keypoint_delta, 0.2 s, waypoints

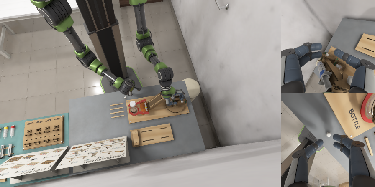R -93 1235 508, 0 100 0, -34 0 -94, 26, tips 0 -22 146, 12 21 147, -12 21 146. L 242 1010 340, 70 64 -32, -69 49 -53, 28, tips 0 23 130, 12 -22 131, -12 -22 131. Base. Camera 2096, -1 93 37, 100 1 0

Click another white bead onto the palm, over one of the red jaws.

R500500500501500504498500496t500500500i500500500m500500500 L533501506489520521485531546t500500500i500500500m500500500 B500500500
